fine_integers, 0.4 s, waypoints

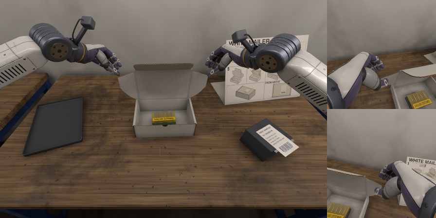R 646 -172 243, 24 52 -82, 97 -7 24, 34, tips 15 22 125, 21 71 125, 4 71 126, -13 72 122, -27 74 109. L 653 173 238, 12 -56 -82, -99 -15 -4, 34, tips 15 -22 124, 21 -71 126, 4 -71 125, -13 -72 121, -28 -74 109. Base. Head 0 45. Camera 131 0 546, 71 0 -71, 0 -100 0
64628,-17188,24296,-19926,-19936,-8316,3435,1496,2205,12458,2080,7133,12513,393,7147,12568,-1255,7184,12161,-2711,7388,10876,65279,17296,23830,20287,-17637,6763,3413,1504,-2233,12440,2083,-7149,12556,419,-7144,12538,-1268,-7219,12148,-2804,-7426,10907,0,0,0,-1,7846

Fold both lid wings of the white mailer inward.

66568,-17539,23847,-19272,-18625,-6684,3480,1456,2164,12497,2081,7130,12515,390,7154,12570,-1249,7142,12165,-2708,7390,10873,65293,17324,23751,20302,-17607,6811,3423,1502,-2186,12457,2083,-7145,12558,416,-7139,12541,-1271,-7214,12151,-2800,-7411,10907,3,6,0,-1,7843
